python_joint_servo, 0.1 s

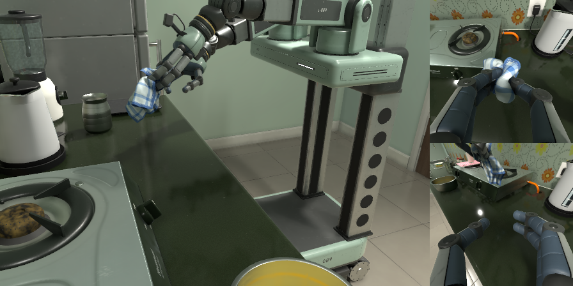R joints -26 77 49 63 -23 20, 613 198 186, 62 69 -37, 74 -67 1, 39, tips 0 -29 146, 12 28 146, -12 28 146. L joints 20 94 89 10 -46 67, 709 379 259, 74 14 -65, 7 -99 -14, 3, tips 0 13 146, 12 -5 147, -12 -8 147. Torso joints 692. Camera 861 1181 462, -32 -86 -41, -94 35 0
right.servo_j([-0.452, 1.349, 0.049, 1.102, -0.399, 0.346])
right.gripper.move(0.039)
right.move_thumb(0.000, -0.029, 0.146)
right.move_index(0.012, 0.028, 0.146)
right.move_middle(-0.012, 0.028, 0.146)
left.servo_j([0.349, 1.645, 0.089, 0.167, -0.800, 1.169])
left.gripper.move(0.003)
left.move_thumb(0.000, 0.013, 0.146)
left.move_index(0.012, -0.005, 0.147)
left.move_middle(-0.012, -0.008, 0.147)
torso.move(0.692)

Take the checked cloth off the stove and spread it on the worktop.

right.servo_j([-0.452, 1.349, 0.049, 1.099, -0.400, 0.349])
right.gripper.move(0.040)
left.servo_j([0.318, 1.663, 0.087, 0.158, -0.808, 1.196])
left.gripper.move(0.000)
left.move_thumb(0.000, -0.011, 0.134)
left.move_index(0.012, 0.012, 0.138)
left.move_middle(-0.012, 0.010, 0.138)
